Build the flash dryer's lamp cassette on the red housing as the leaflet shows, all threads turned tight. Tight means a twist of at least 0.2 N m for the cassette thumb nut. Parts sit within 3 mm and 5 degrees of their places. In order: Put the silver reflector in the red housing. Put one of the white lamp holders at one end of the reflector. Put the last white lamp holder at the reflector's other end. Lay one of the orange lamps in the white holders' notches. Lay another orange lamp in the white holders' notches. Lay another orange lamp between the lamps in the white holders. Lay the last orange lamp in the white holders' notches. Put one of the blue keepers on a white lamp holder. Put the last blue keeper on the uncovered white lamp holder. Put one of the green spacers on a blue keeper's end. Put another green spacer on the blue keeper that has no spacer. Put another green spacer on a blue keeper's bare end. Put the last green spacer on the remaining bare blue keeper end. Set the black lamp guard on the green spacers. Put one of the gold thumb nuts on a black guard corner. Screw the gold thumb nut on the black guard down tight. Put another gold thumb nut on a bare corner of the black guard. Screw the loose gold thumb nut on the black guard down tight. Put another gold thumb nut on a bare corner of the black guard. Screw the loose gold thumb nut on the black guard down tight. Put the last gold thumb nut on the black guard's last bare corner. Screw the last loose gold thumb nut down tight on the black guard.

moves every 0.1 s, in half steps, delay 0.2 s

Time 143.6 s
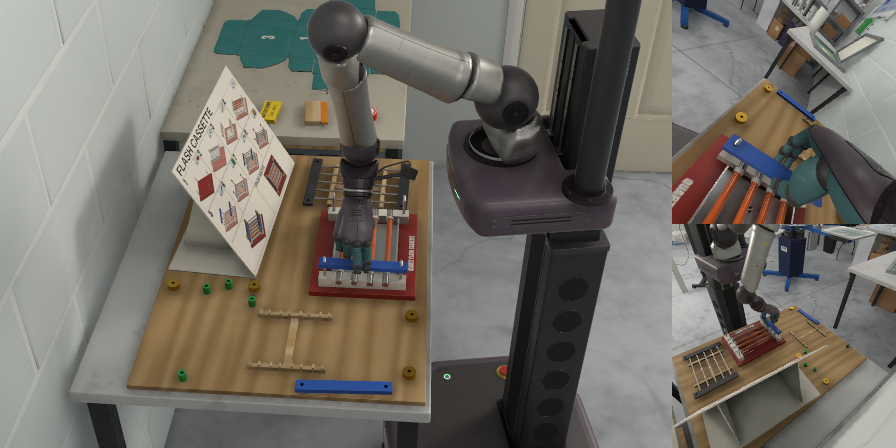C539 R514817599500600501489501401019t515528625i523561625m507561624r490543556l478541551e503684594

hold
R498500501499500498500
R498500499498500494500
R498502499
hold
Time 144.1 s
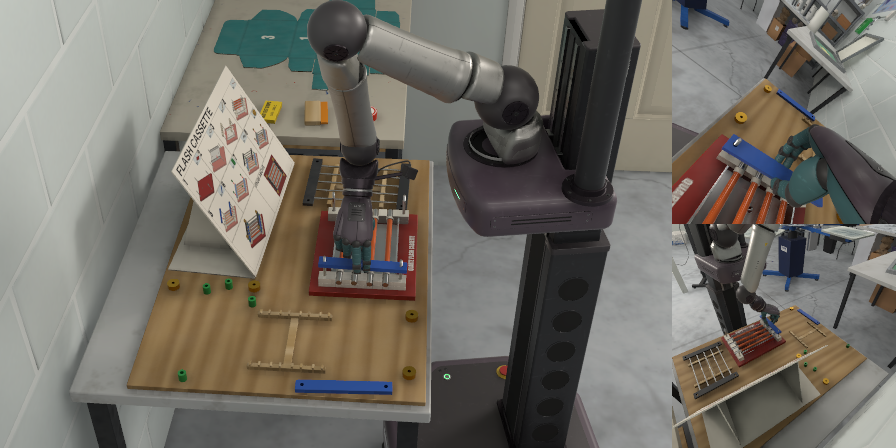C539 R514817599500600501489501401019t515528625i523561625m507561624r490543556l478541551e503684594

R501500502
R503500503
R503504503
R502508501
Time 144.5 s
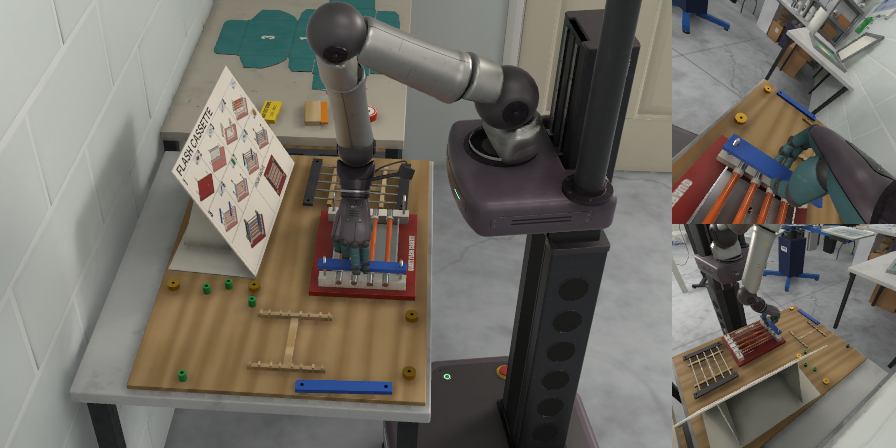C539 R514817599502600500489501401019t515528625i523561625m507561624r490543556l478541551e503685594

R502510501
R502512501
R502512501
R502514501
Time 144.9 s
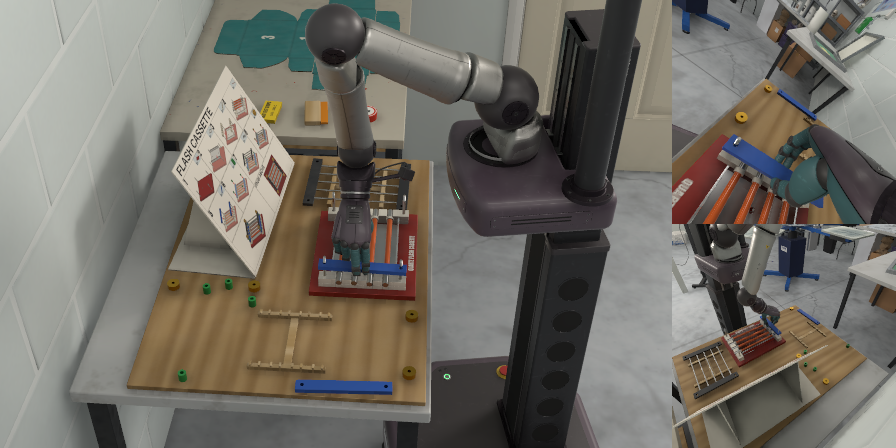C539 R514818599502600500489501401019t515528625i523561625m507561624r490543556l478541551e502686595

R502514501
R502514501
R501512502
R501510502
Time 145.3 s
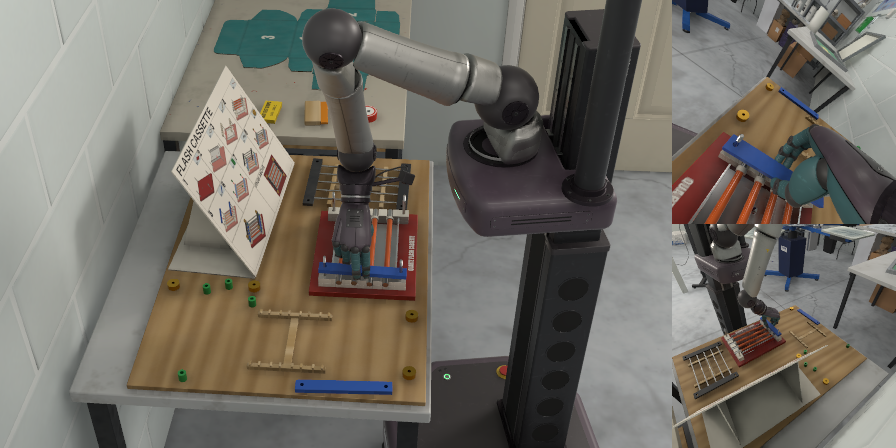C539 R514821599502600500489501401019t515528625i523561625m507561624r490543556l478541551e501688595

R502508499
R502506499
hold
R502502499
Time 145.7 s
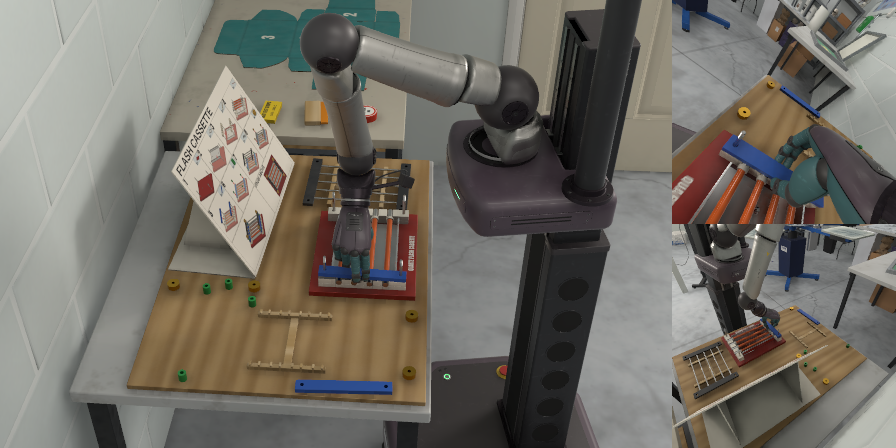C539 R514823599502600500489501401019t515528625i523561625m507561624r490543556l478541551e500691595

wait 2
Rt502521493i499490496m499491496
Rt501509498i499496499m500496499
Rt500499500i500501500m500501500
Rt500497500i500503500m500503500
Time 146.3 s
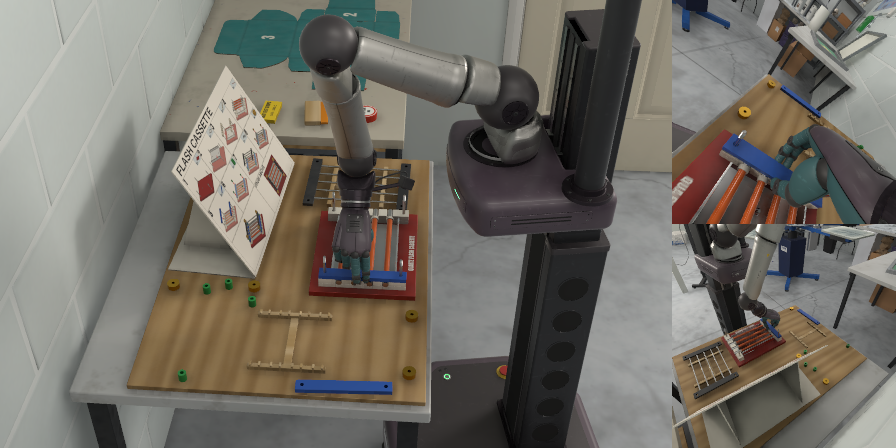C539 R514823599502600500489501401020t515527625i524561625m506561625r490543556l478541551e500691595

Rt500496500i500505500m500505500
Rt500494499i500510500m500509500r500498503l500499503
Rt500497499i500507500m500507500r500497504
Rt500499500r500500505l501498506
R501498502t500501500r500500503l501499503
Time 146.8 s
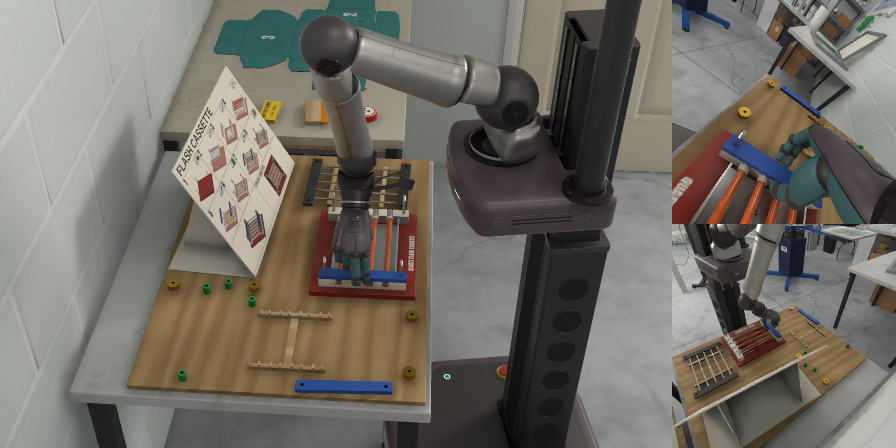C539 R514823599502600500489501401030t515522625i524567625m507567625r490542557l478541551e500691595

R500486500
R501470498m500500501r500500502l500500502
R498460469r500500502l500500503
R493462436r500500502l500500502
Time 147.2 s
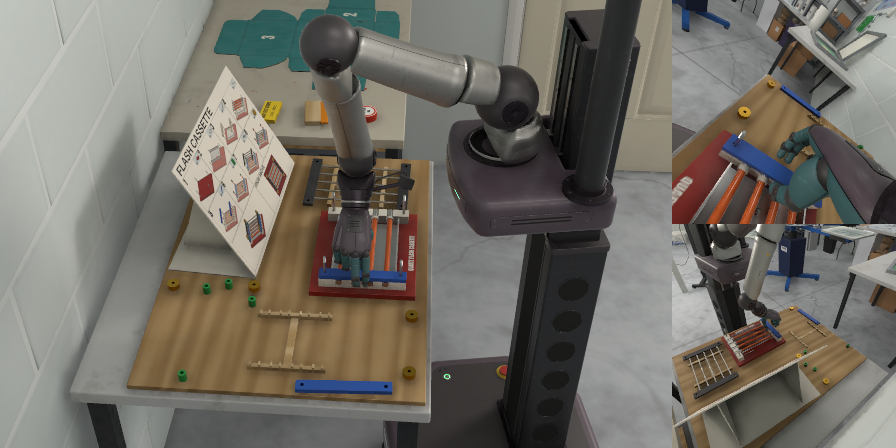C539 R514823599502600500489501401035t515522624i524571625m506571625r490541562l478539556e500691595

R485472400498498501500r500500502l501500502
R482484383499496502500
R481494372499496502500e537478423
R482500368501496502500r500499501
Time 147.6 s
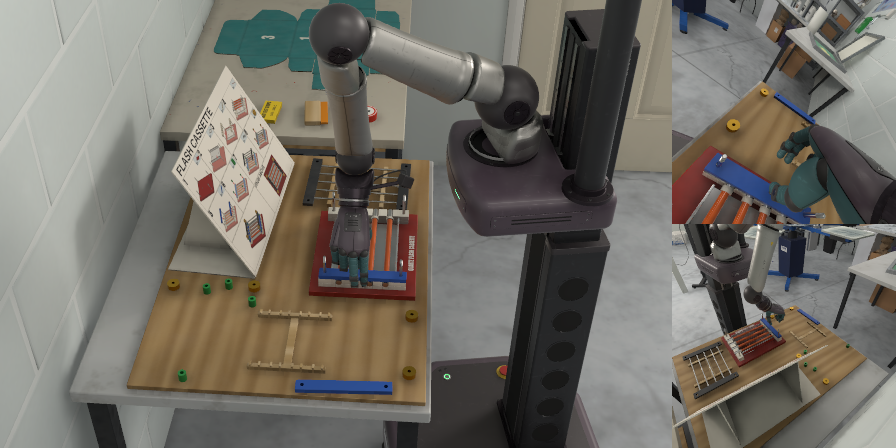C539 R512817590502600500489501401035t515522624i524571625m507571626r490541564l478539559e505683590

R482502366
R482504368499496502500r500499501
R480504369499496502500
R481506370499496502500
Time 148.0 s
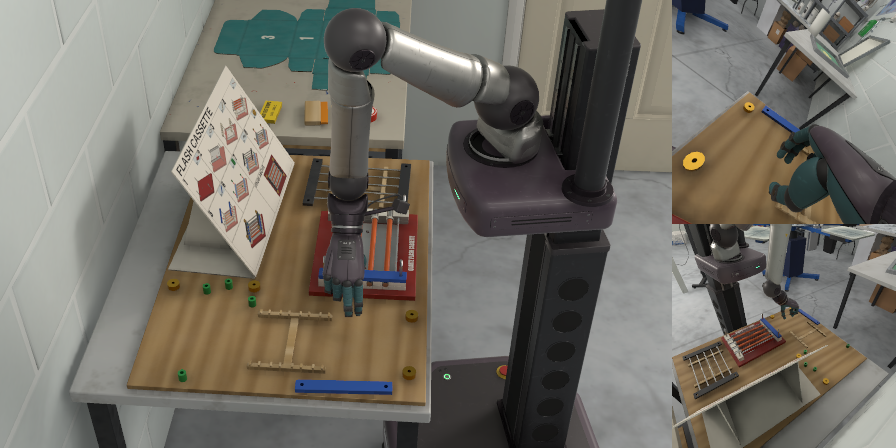C539 R509817568502600501491501400035t515522624i524571625m507571626r490540566l479539560e511680577

R482508376
R486512390
R489514414498498501500
R493516438e507522467
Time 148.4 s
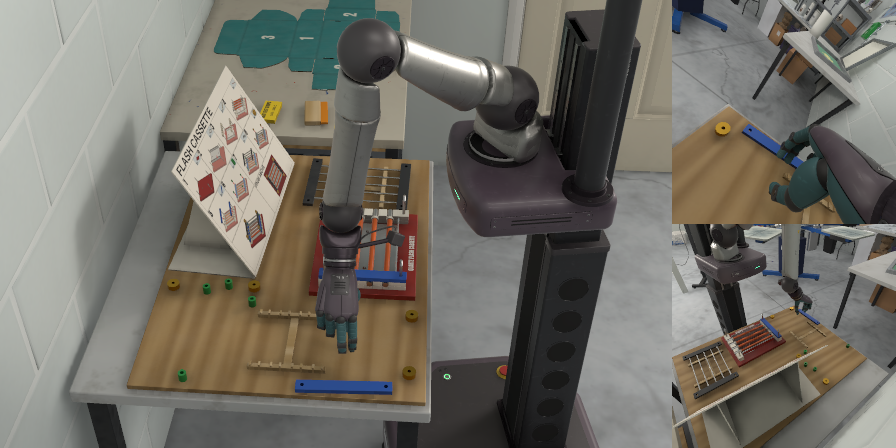C539 R505818546501600500493500400035t515522624i524571625m507571626r490540566l479539560e516680568

R494512464e504516476
R500508484e502510485
hold
hold
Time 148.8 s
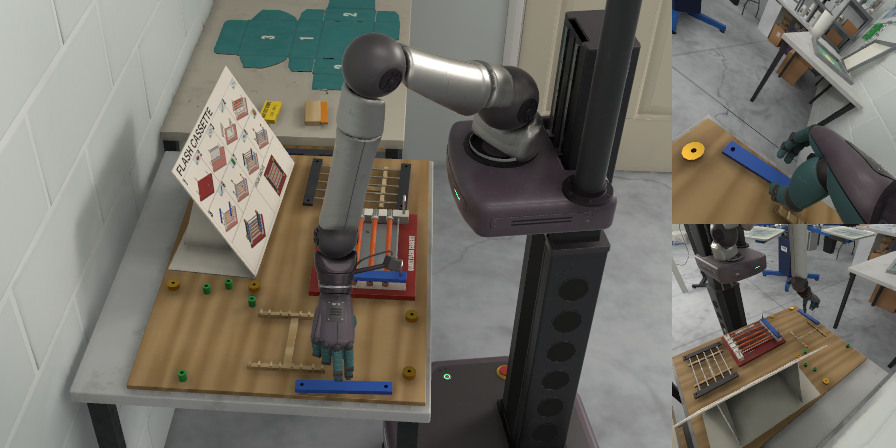C539 R503821534501600500494500400035t515522624i524571625m507571626r490540566l479539560e517683562

hold
R502514499501498502500
R502530499
R500544500
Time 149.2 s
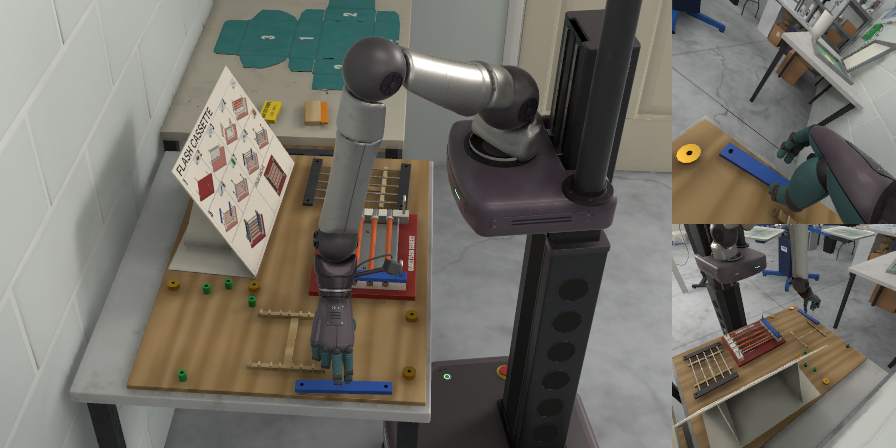C539 R503821533500600500494500400035t515522624i524571625m507571626r490540566l479539560e517684562

R500546500501500502500
R501542502
R502536501
R502522501
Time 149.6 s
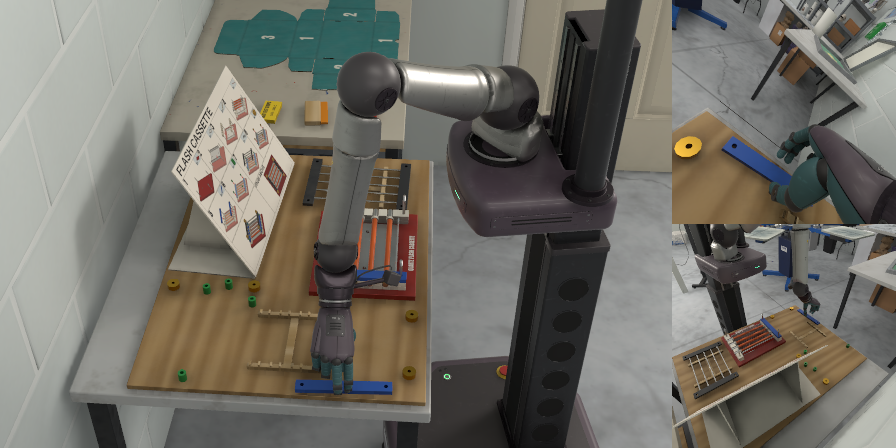C539 R503828533500600500495500400035t515522624i524571625m507571626r490540566l479539560e515689560

hold
hold
hold
Rt500505500i500495500m500494500
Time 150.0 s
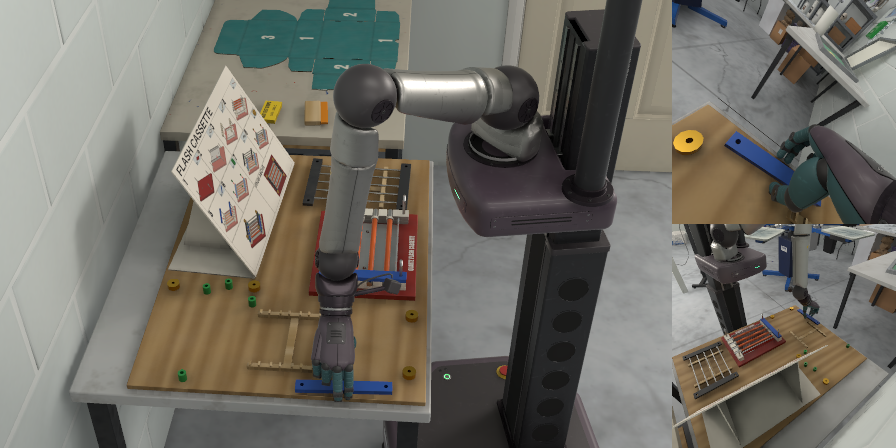C539 R503832533499600500495500400035t515522624i524571625m507571626r490540566l479539560e514694559

hold
Ri500495500m500497500
R501500504t500504500i500495500m500500499
Rt500504500i500495500
Rt500504500i500497500
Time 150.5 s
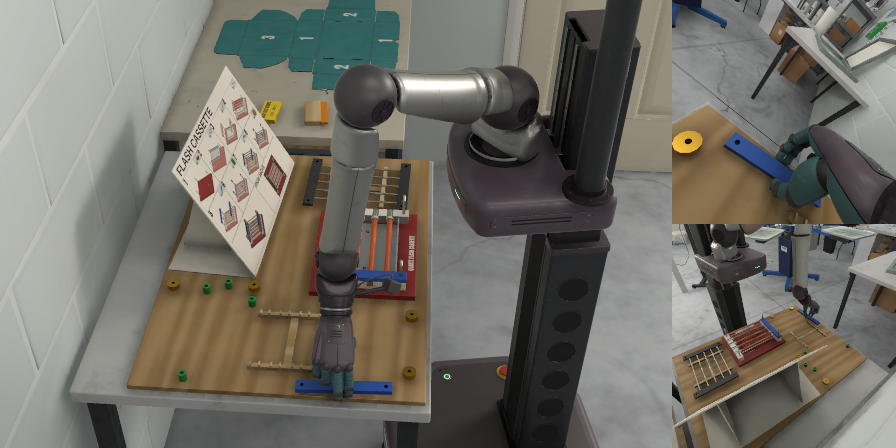C539 R503832532499600500495500400026t515527624i524566625m507569626r490540566l479539560e514694559

Rt500504499i500497499m500496499
Rt501512497i499493498m499492498r500501498l500500498
Rt502519493i498488496m499489496r500500497
Rt502520493i498487496r500500497l501500497
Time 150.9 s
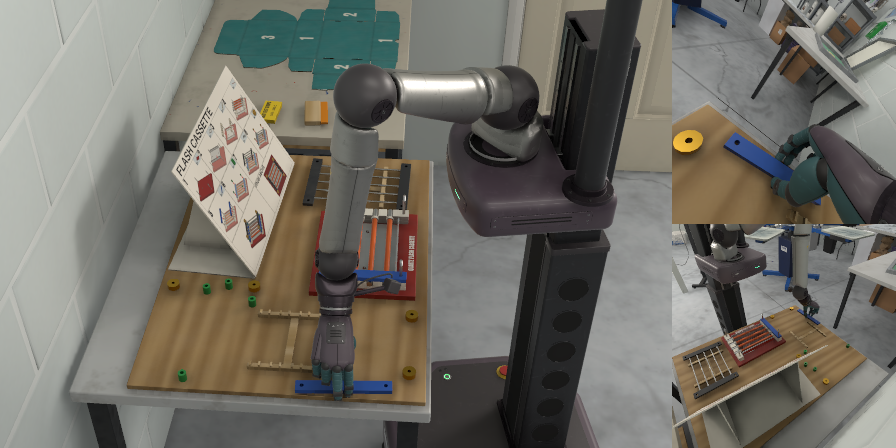C539 R503832533499600500495500400022t515529624i524565626m507567625r490540566l479539560e514694559

Rt502521493i498486496m500490497r500500497
Rr500500497l501501498
R502496501t502520493r500500497l500500498
R502480501r500500497l500500498
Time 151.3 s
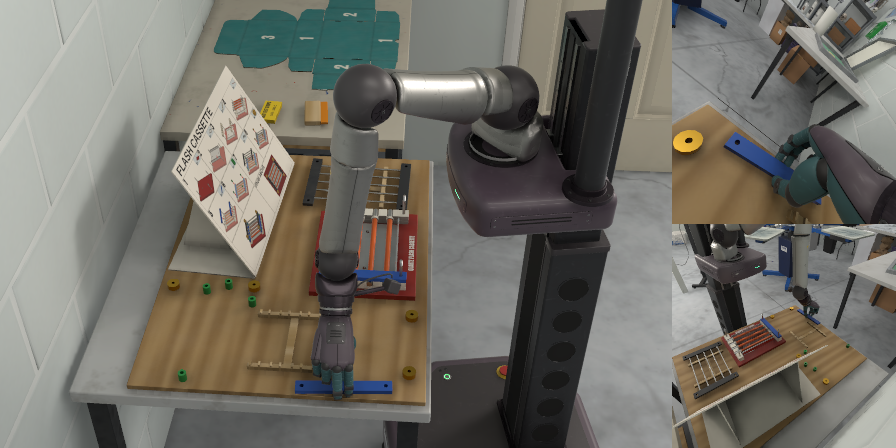C539 R503832533499600500495500400019t515531624i524564626m506565625r490540562l479539556e514694559

R502460506
R505438526r500501497l500501498
R509428556
R513430590
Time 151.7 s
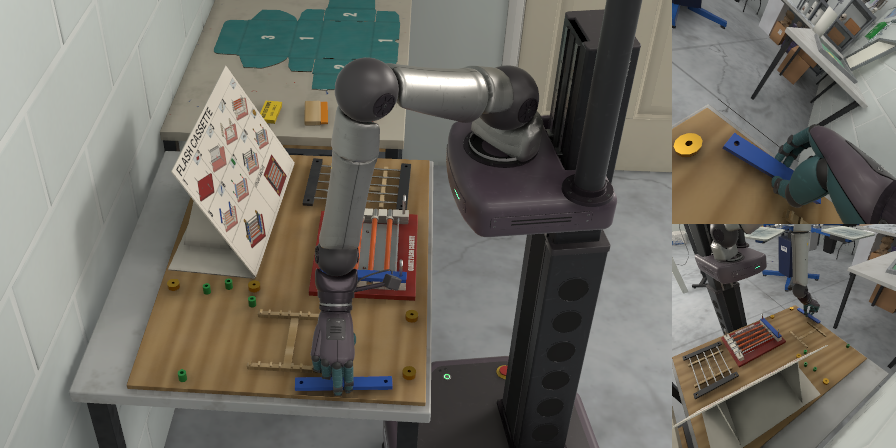C539 R503829533499600500495500400019t515530624i524563626m506564625r490540559l479540554e514691559

R516440616500502500500t503521493r500501499l500501498e501446556
R518452634e495460557
R522460639499502498500
R523466641r499501499
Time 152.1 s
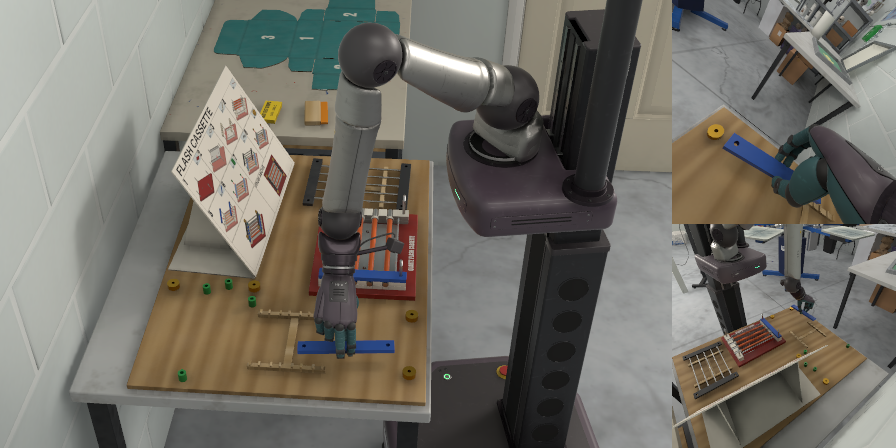C539 R505818548499600500494500400019t515530624i524563626m506564625r490541557l478541552e516680567

R523468641
R521470644500502500500
R521470644
R521472644
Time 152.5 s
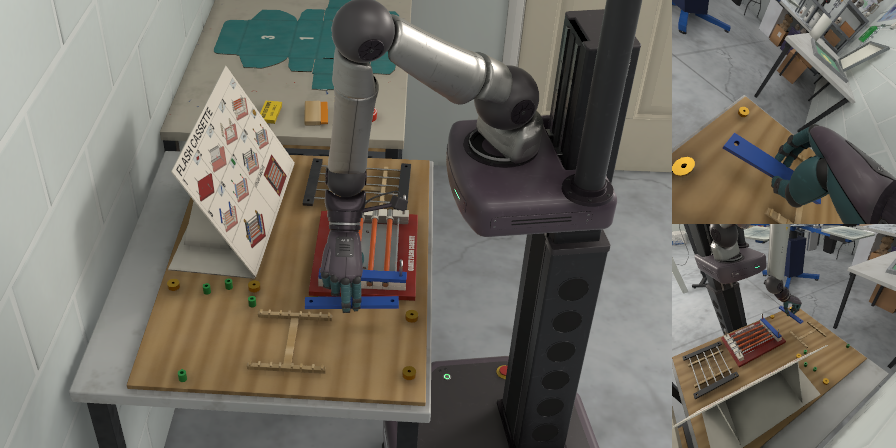C539 R508812571499600500494500400019t515530624i524563626m506564625r490542556l478541551e513676578

R523470643
R521470644501502498500e488496570
R521470644e488502570
R521470642e488506570
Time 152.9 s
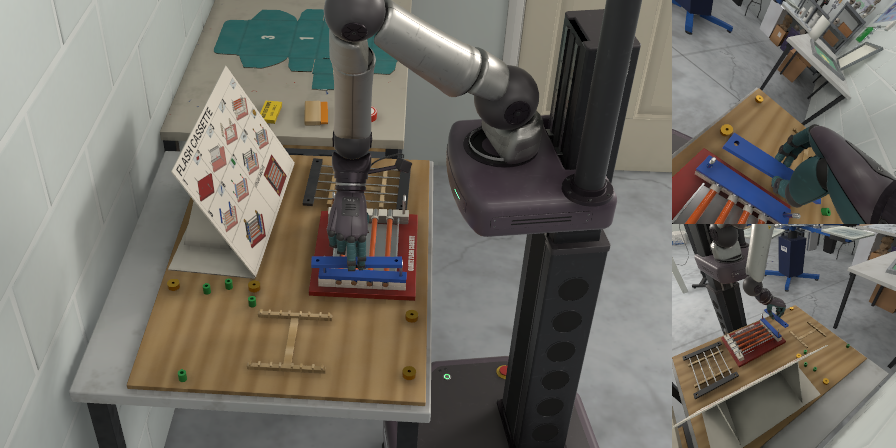C539 R511807595499600500493500400019t515530624i524563626m506564625r490542556l478541551e511674591

R521472642e490508575
R523472641500502500500e490510577
R523476643
R523484643
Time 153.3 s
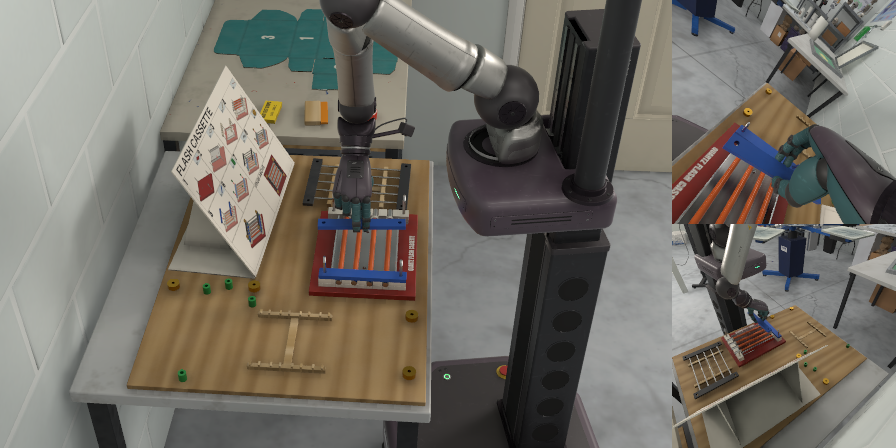C539 R514802619500600500492500400019t515530624i524563626m506564625r490542556l478541551e509674604

R521496637501502498500
R519516621
R515534600
R510546568
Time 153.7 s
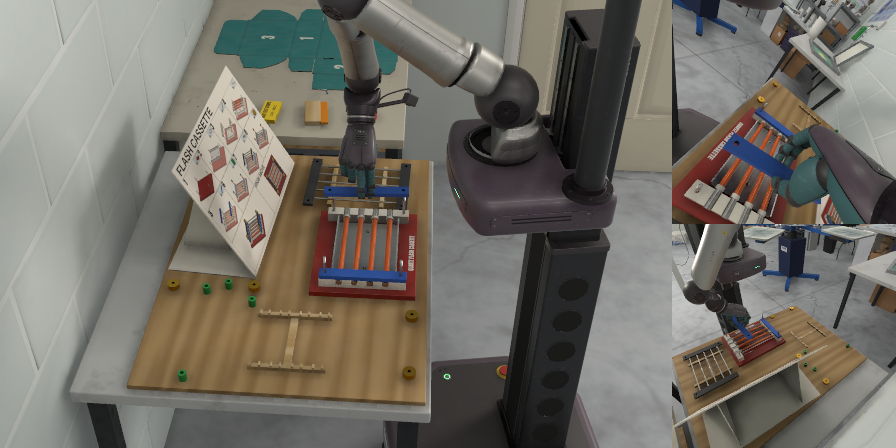C539 R518800642500600500491500400019t515530624i524563626m506564625r490542556l478541551e507678618

R506546538
R504534515
hold
hold
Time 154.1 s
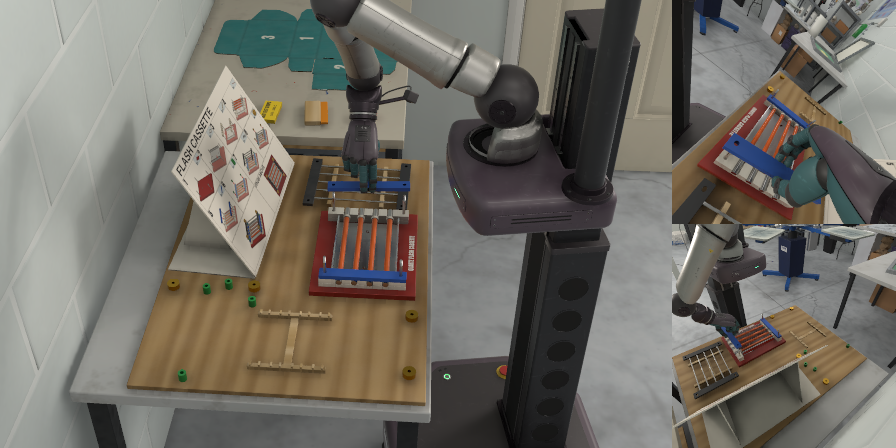C539 R519808654501600500491500400019t515530624i524563626m506564625r490542556l478541551e504687629

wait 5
R501498498
Rt504521493i498486495m499491496r500501500
hold
hold
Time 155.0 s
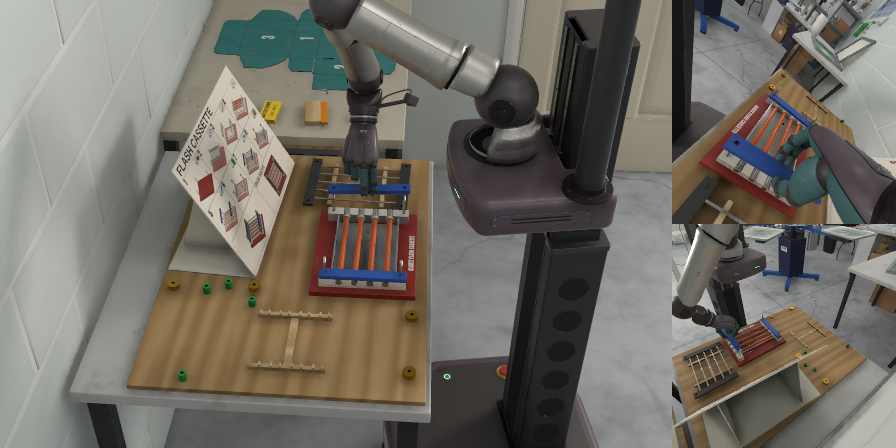C539 R519809654500600500491500400019t515530624i524563626m506564625r490542556l478541551e503688630

hold
R502498499499504502500
R501498498499506502500
R501498498499508504500
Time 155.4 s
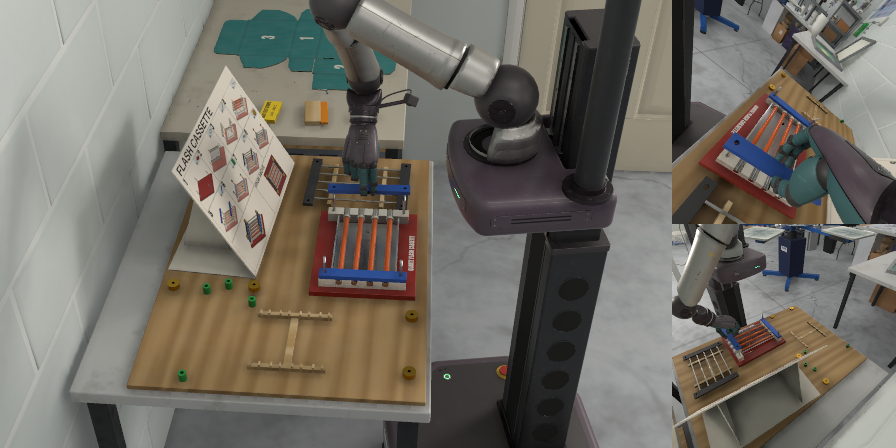C539 R519809654500600500491500400019t516530624i524563626m506564625r490543556l478541551e503688630

R501500498
R503500497501504502500
R501502498
R502506499
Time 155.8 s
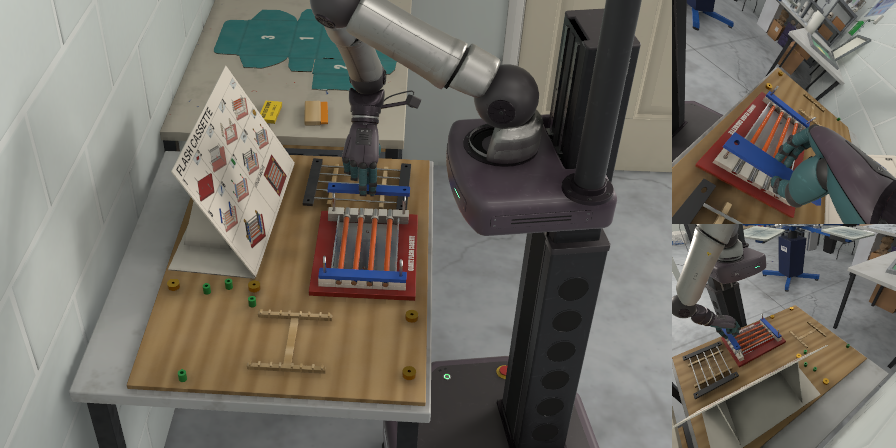C539 R519809653499600500487500401019t516530624i524563626m506564625r490543556l478541551e504688631

R502510499
R502512499
R502514499
R502514499
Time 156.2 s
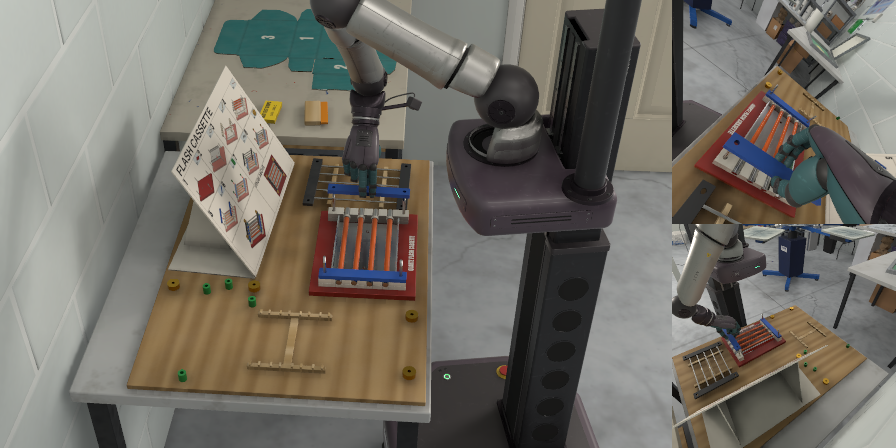C539 R519810653498600500486500401019t516530624i524563626m506564625r490543556l478541551e504689631

R502514499
R502512499
R502512499
R502514499
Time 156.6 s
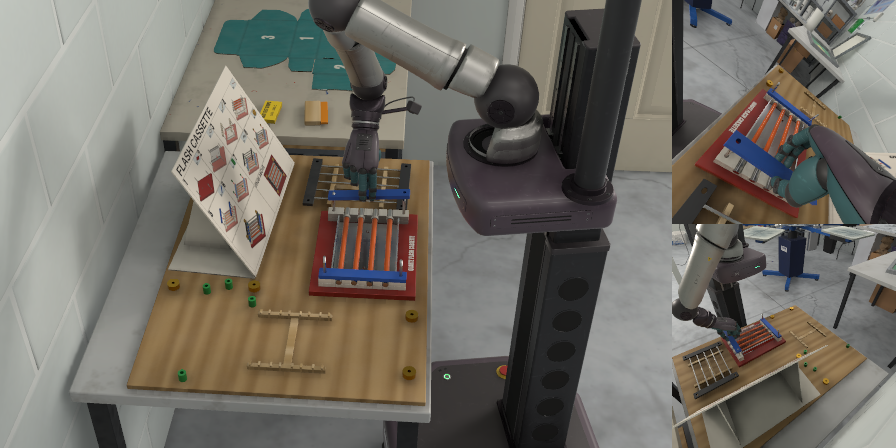C539 R519813653499600500486500401019t516530624i525563626m506564625r490543556l478541551e503691632

R502514499
R502514499
R502512499
R502512499
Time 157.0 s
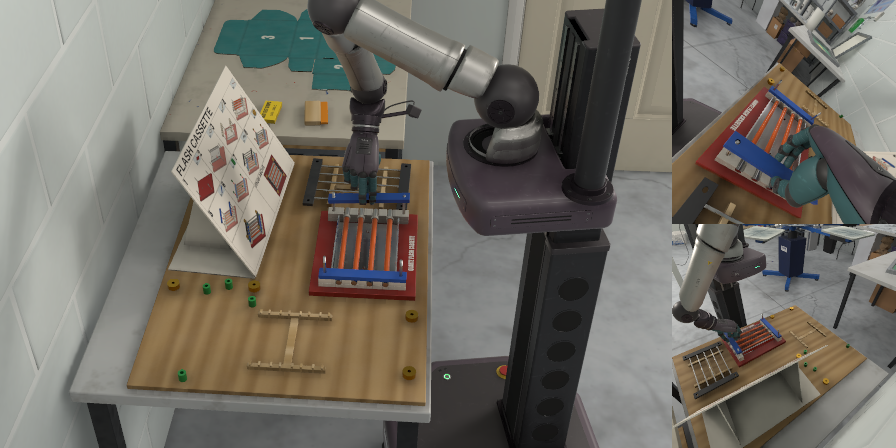C539 R519815653499600500486500401019t516530624i525563626m506564625r490543556l478541551e503693633

R502514499
R502514499
R502514499
R502514499
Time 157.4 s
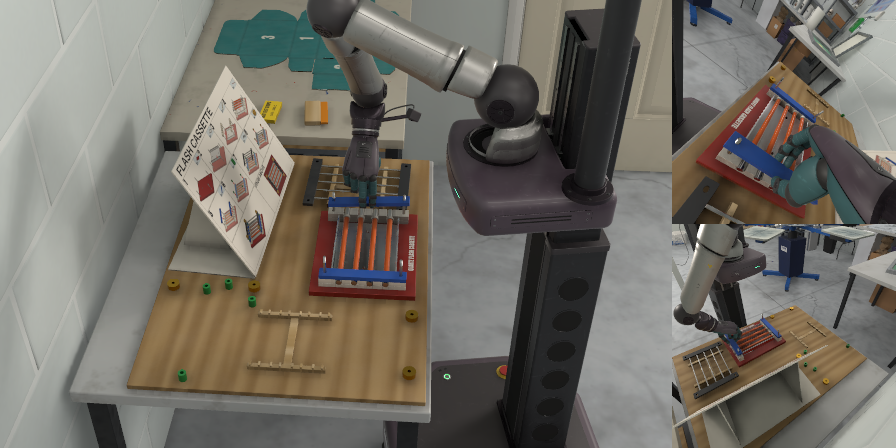C539 R519817653499600500486500401019t516530624i525563626m506564625r490543556l478541551e502695634

R502514499
R502514499
R502512499
R504512499
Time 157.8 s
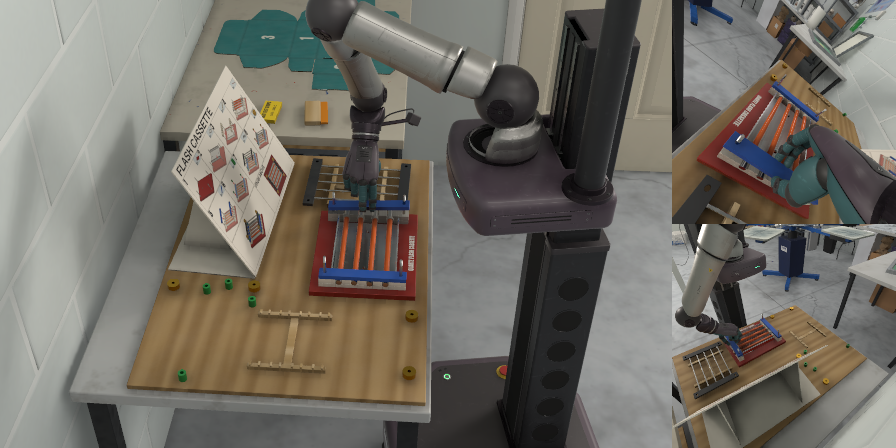C539 R519820653499600500486500401019t516530624i525563626m506564625r490543556l478541551e502697635

R502510499
R502508501
hold
R502504501
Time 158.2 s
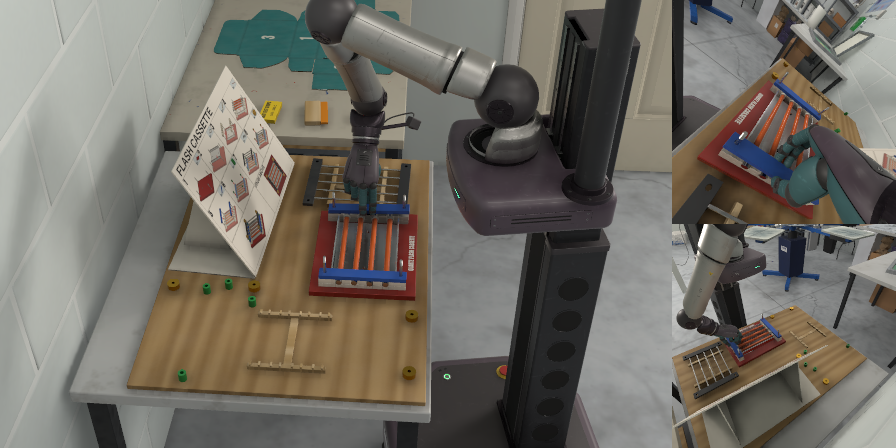C539 R519822653499600500486500401019t516530624i525563626m506564624r490543556l478541551e501699636

hold
hold
hold
R502498499t502521493i497486495m500492497
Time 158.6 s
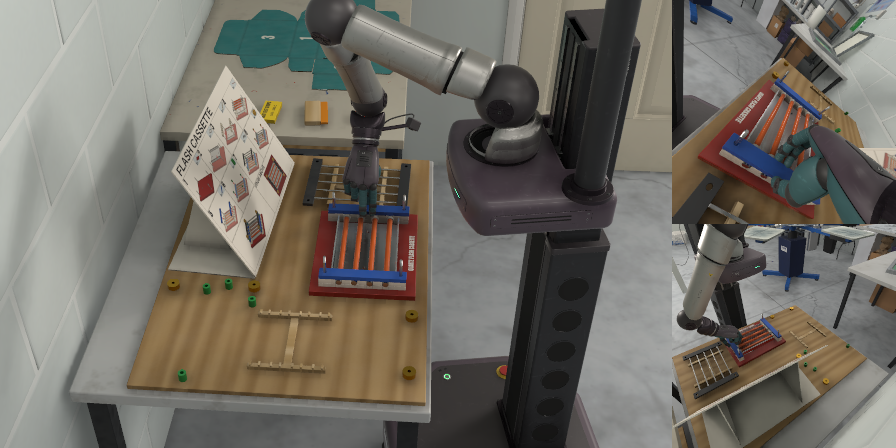C539 R519823653498600500486500401019t516530624i525563625m506564624r490543556l478541551e501699636

hold
hold
hold
Rt502516495i498489496m500494498
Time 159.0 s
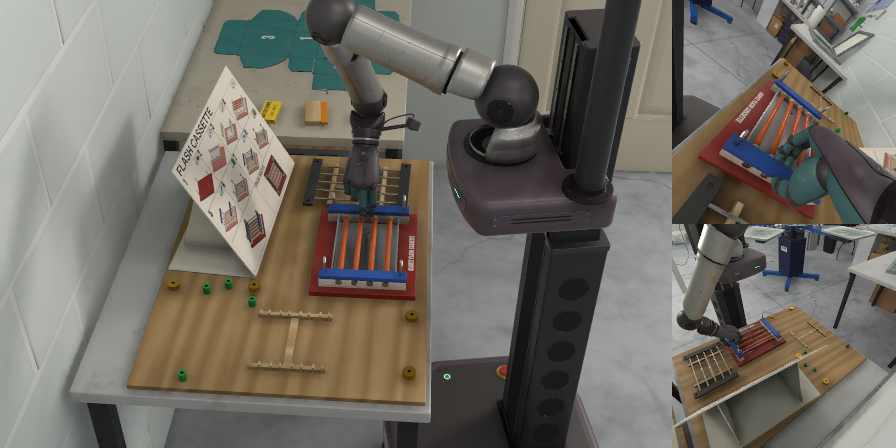C539 R519823653498600500486500401019t515530624i524563625m506564624r490543556l478541551e501699636

Rt501506499i499496499m500498499
Rt500499500i500501500m500501500
Rt500497500i500503500m500503500
Rt500496500i500505500m500505500
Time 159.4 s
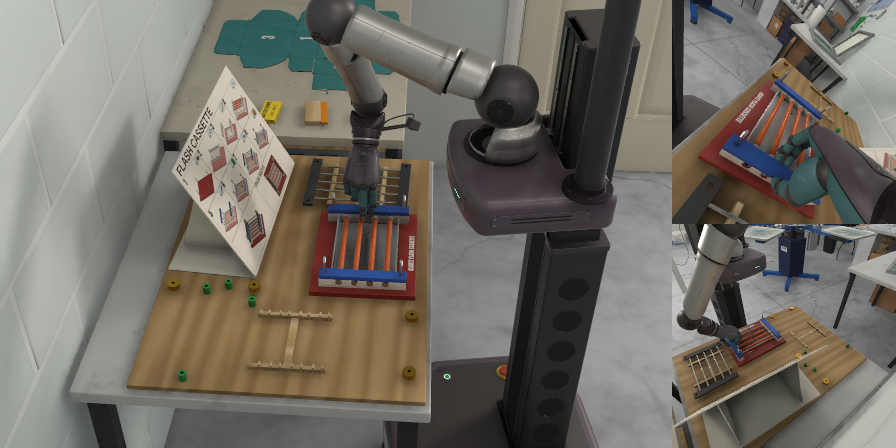C539 R519823653498600500486500401021t515528624i524563626m506564624r490543556l478541551e501699636

R502500499t500495500i500507500m500506501r500498503l500500503
Rt500497500i500505500m500503501r500499503l500499503
Ri500502500r500498506l501498506
R502496499r500500504l501499504
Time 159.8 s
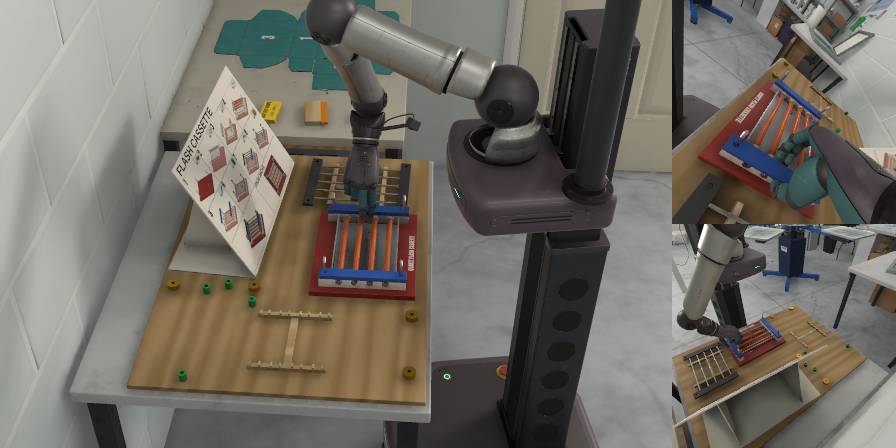C539 R519823653498600500486500401032t515524624i524570626m506570625r490542558l478541552e501699636

R502484499r500500504l500500503
R497468497500502500500r500500502l500500502
R479462477500506500500r500500502
R456464452500514500500
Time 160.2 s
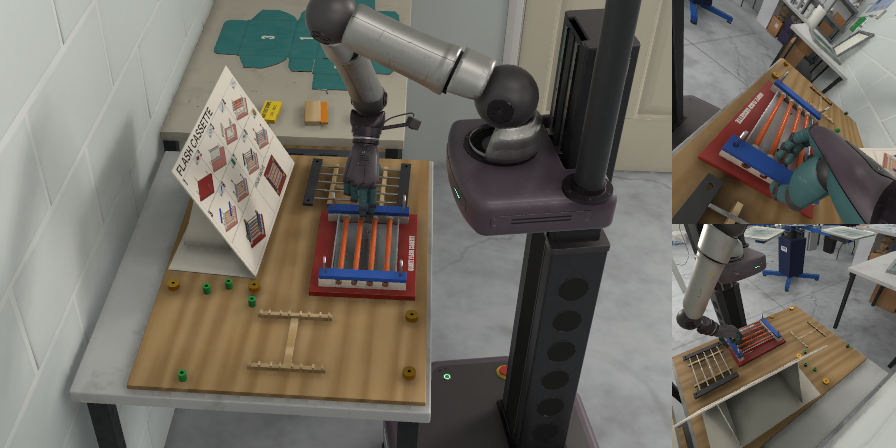C539 R519822653499600500486500401033t515523624i524570626m506570625r490541563l478540557e501699636

R432474428500524500500r500500501l501500501
R418482415500532500500r500499501
R412490406500536500500
R409496403500536500500r500499501
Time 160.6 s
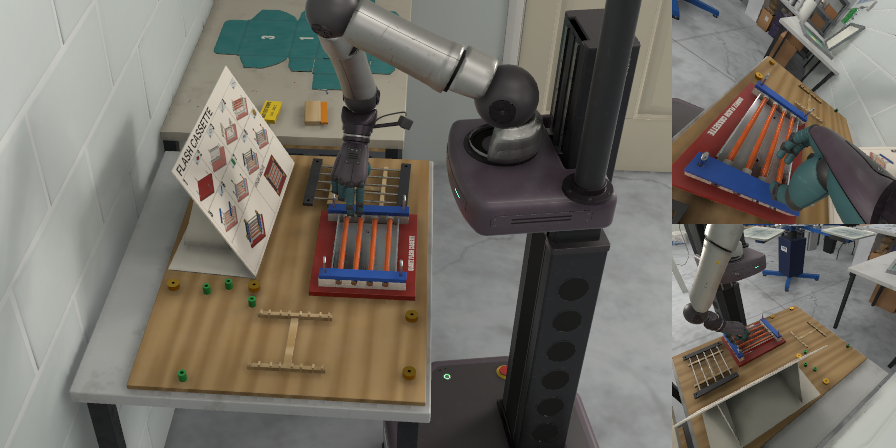C539 R511817645499600500477500403033t515523624i524570626m506570625r490541565l479540559e502692629

R408500401500534500500
R409500403500532500500
R409500403498530501500
R409500403498530501500
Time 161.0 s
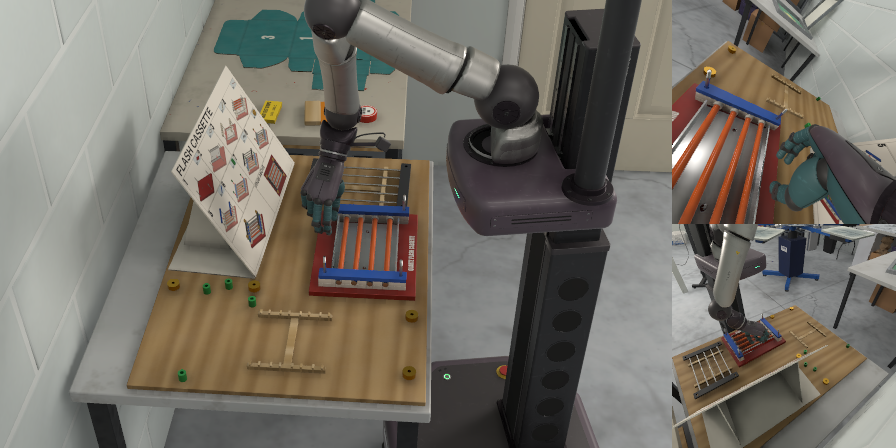C539 R495816629499600501458501409033t515523624i524570626m506570625r490540566l479540559e502687618

R406500401498530501500
R408502401500532500500
R406502401500534500500
R409504405500536500500
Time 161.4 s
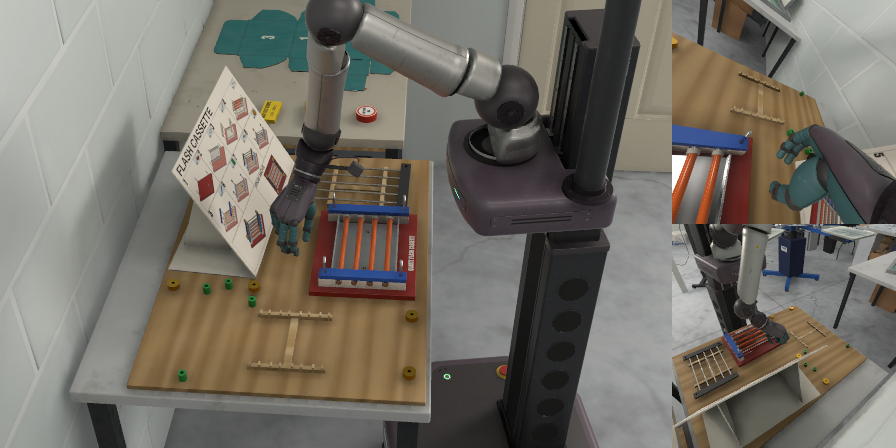C539 R480816613500600500443500418033t515523624i524570626m506570625r490540566l479540559e502684607

R415506411499534502500
R426510421499528502500
R444514439501520502500
R459516457500512500500
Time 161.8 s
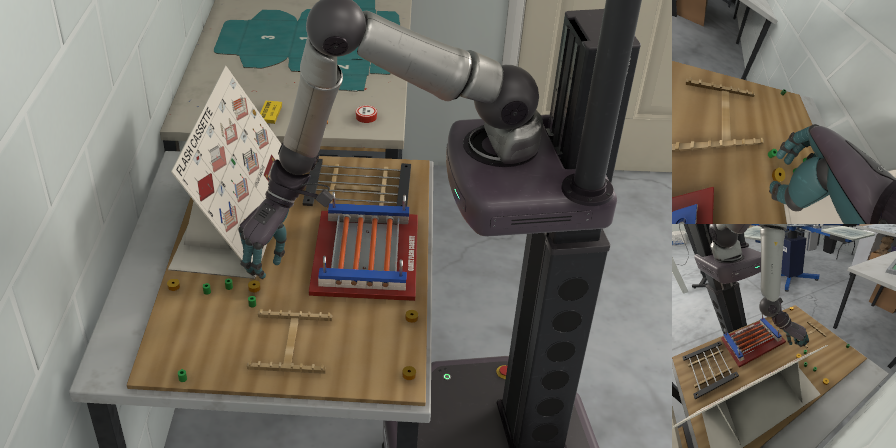C539 R464818597500600500428500431033t515523624i524570626m506570625r490540566l479540559e503684597

R477512477
hold
hold
hold
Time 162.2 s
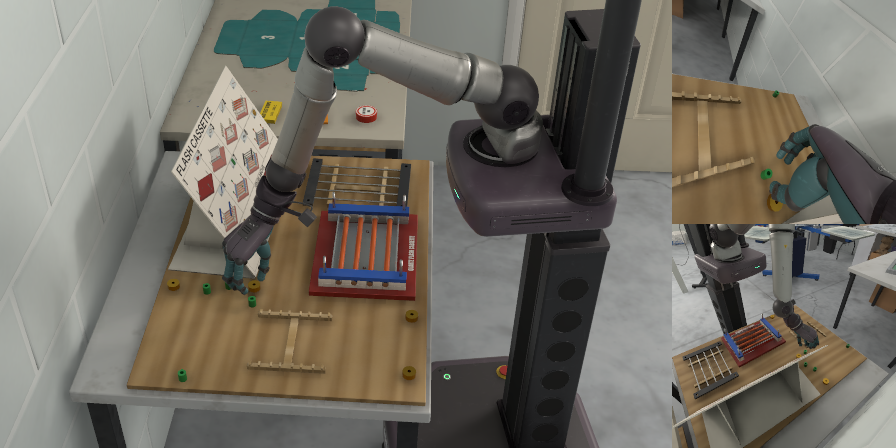C539 R458820590501600500423501436033t515523624i524570626m506570625r490540566l479540559e502686593

hold
R502498501
hold
R503498503
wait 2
R503514503501500502500t500503500i500498500m500498500
R502532501t501510498i499495499m500495498r500500498l500500499e487532489
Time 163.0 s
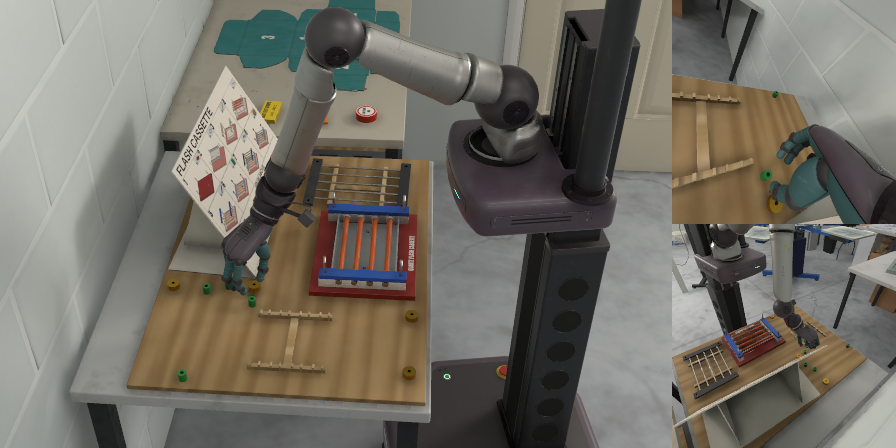C539 R457820590500600500423500436033t515523624i524570626m506570625r490540566l479540559e502686593

R502546501t500504499i500498499m500498499r500501500l500499500
R501548502t501510498i500494499m500495499r500500498l500500499
R501542502t500501500i500499500m500500501r500500501l500500501
R502534501t501508498i499496499m500496499r500500498l500500499
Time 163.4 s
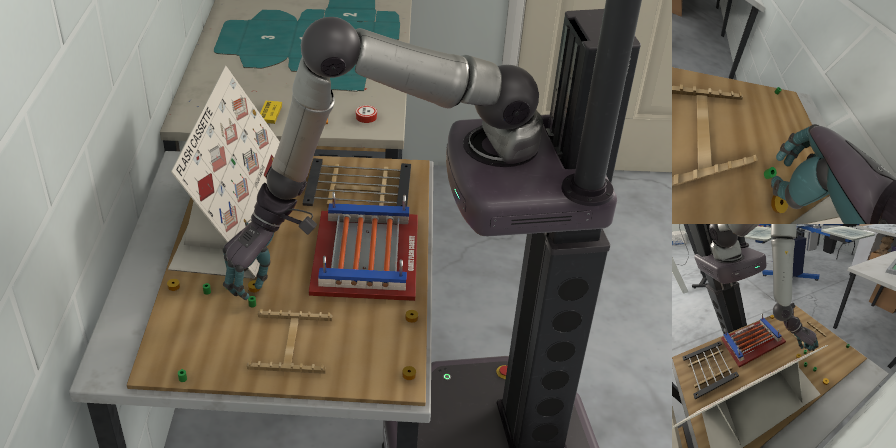C539 R458825590500600500423500436023t515530623i523567625m506567624r490540565l479539559e501690592

R502522501t499494502i500502501m500501501r500500501l500500501
Rr500500501
hold
Rm500501500
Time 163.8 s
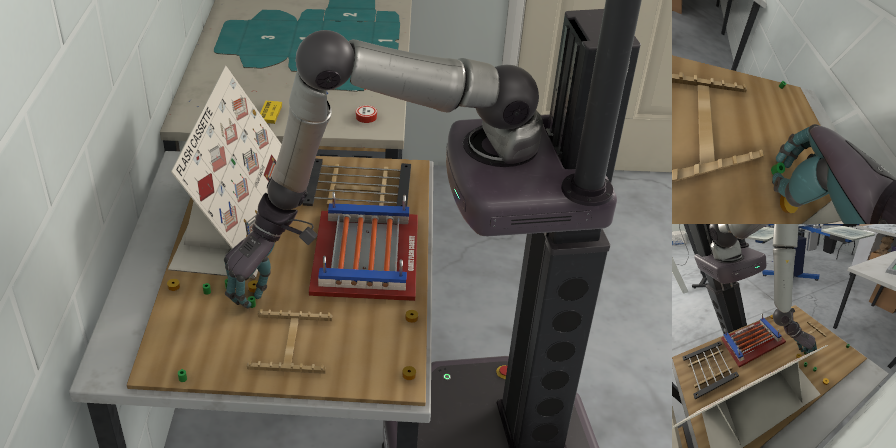C539 R457831590500600500423500437019t515532623i523565625m506565625r490540565l478539559e498696591

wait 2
Rt500507500i500495500m500495500
hold
Rt500507500i500494500m500495500
Rt500506500i500494500m500495500
